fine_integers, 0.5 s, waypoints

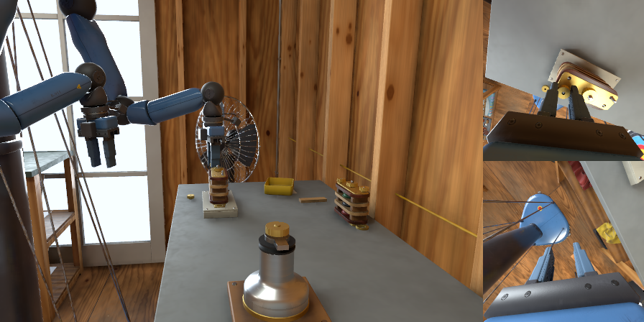R 198 -90 1033, 6 6 -100, 90 -43 3, 38. L 505 69 990, 0 0 -100, 24 -97 0, 24. Base. Camera 441 -1072 1227, 13 97 -20, 99 -14 0
19755,-8955,103327,-26384,-16644,-1266,3848,50452,6899,99026,31179,3761,25,2368,0,0,0

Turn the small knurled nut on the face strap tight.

19736,-8914,103336,-26388,-16646,-1265,3848,50448,6911,99038,31288,2880,6,3368,-13,15,2
